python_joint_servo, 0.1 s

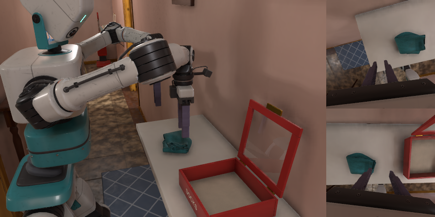R joints 115 25 -111 96 -69 81 -108, 459 -108 122, -1 -3 -100, -14 -99 3, 66. L joints 109 41 -101 108 -76 87 -119, 426 162 127, 0 -1 -100, -9 -100 1, 28. Torso joints 351. Base. Camera 206 -922 566, 20 90 -39, 97 -23 -4
right.servo_j([2.005, 0.445, -1.936, 1.669, -1.199, 1.410, -1.886])
right.gripper.move(0.066)
left.servo_j([1.907, 0.713, -1.759, 1.890, -1.320, 1.520, -2.079])
left.gripper.move(0.028)
torso.move(0.351)
base.move(0.000, 0.000, 0.000)

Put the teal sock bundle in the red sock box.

right.servo_j([1.967, 0.306, -1.911, 1.586, -1.196, 1.404, -1.826])
left.servo_j([1.918, 0.851, -1.757, 1.927, -1.331, 1.566, -2.173])
